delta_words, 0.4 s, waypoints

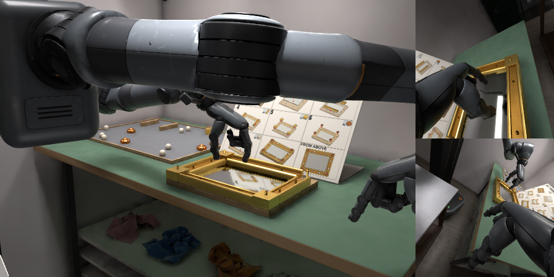R 293 290 590, -2 100 0, -62 -1 78, 71, tips 17 -13 122, 29 105 124, 6 43 75, -13 40 67. L 61 292 982, 1 100 1, -99 1 15, 36, tips 17 -10 124, 27 -82 125, 6 -43 74, -13 -40 66. Base. Camera 393, 0 25 97, 100 -1 0

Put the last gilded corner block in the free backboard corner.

R right 0 tipaway 0 close 1t500500500i500500500m500500500r500500500 L left 67 down 2 away 131 tipnear 4 ccw 24 tipleft 1 open 1t500500500i499499500m500500500r500500500
